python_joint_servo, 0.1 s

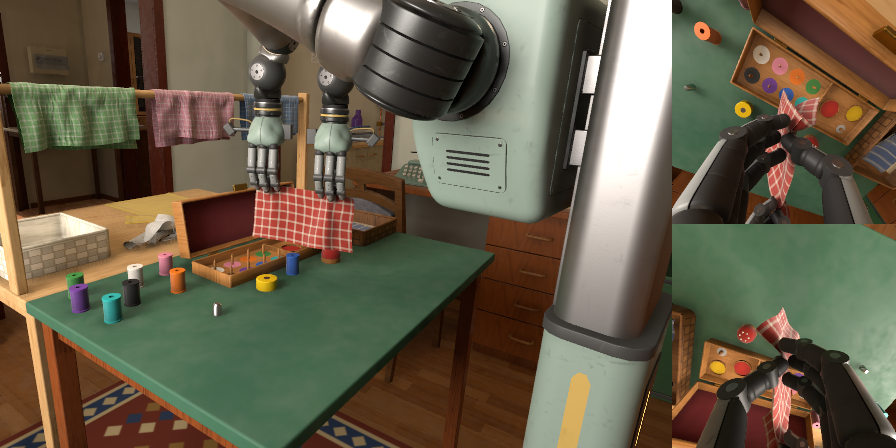R joints 119 17 -111 116 -68 21 66, 436 -38 195, -1 0 -100, -53 85 0, 0, tips 0 -4 143, 23 3 145, 0 12 147, -23 3 144. L joints 115 10 -114 86 -71 25 -73, 563 34 201, 1 -1 -100, 53 -85 1, 0, tips 0 5 143, 23 -3 144, 0 -11 147, -23 -3 144. Torso joints 715. Base. Camera -200 658 389, 64 -72 -27, -74 -67 4
right.servo_j([2.083, 0.297, -1.929, 2.016, -1.179, 0.358, 1.147])
right.gripper.move(0.000)
right.move_thumb(0.000, -0.004, 0.143)
right.move_index(0.023, 0.003, 0.145)
right.move_middle(0.000, 0.012, 0.147)
right.move_ring(-0.023, 0.003, 0.144)
left.servo_j([2.010, 0.178, -1.994, 1.507, -1.243, 0.444, -1.273])
left.gripper.move(0.000)
left.move_thumb(0.000, 0.005, 0.143)
left.move_index(0.023, -0.003, 0.144)
left.move_middle(0.000, -0.011, 0.147)
left.move_ring(-0.023, -0.003, 0.144)
torso.move(0.715)
base.move(0.000, 0.000, 0.000)

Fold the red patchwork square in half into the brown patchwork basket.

right.servo_j([2.084, 0.298, -1.927, 2.020, -1.179, 0.357, 1.150])
right.move_thumb(0.000, 0.001, 0.141)
right.move_index(0.023, 0.004, 0.145)
right.move_middle(0.000, 0.005, 0.144)
left.servo_j([2.011, 0.179, -1.992, 1.512, -1.243, 0.443, -1.269])
left.move_thumb(0.000, -0.003, 0.139)
left.move_middle(0.000, -0.001, 0.144)
left.move_ring(-0.023, -0.002, 0.143)
base.move(0.031, -0.041, -0.119)
